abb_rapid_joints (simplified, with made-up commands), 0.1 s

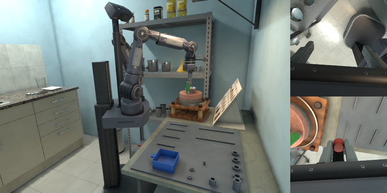R joints -56 28 -52 89 2 75 15, 449 -143 300, 0 0 -100, -15 -99 0, 25. L joints 48 -29 -18 132 -19 58 -40, 97 414 211, 0 0 -100, 30 -95 0, 110. Torso joints 548. Base. Camera 180 -1244 503, -2 97 -25, 100 1 -5
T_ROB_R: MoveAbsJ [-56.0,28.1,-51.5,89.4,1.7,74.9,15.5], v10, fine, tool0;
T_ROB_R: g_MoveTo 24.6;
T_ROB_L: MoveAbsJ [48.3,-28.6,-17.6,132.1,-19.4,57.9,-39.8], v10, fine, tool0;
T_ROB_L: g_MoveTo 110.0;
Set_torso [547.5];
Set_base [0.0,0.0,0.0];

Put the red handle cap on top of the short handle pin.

T_ROB_R: MoveAbsJ [-58.1,32.3,-48.8,82.0,4.1,80.3,19.0], v400, fine, tool0;
T_ROB_R: g_MoveTo 0.3;
Set_base [0.2,0.0,0.0];
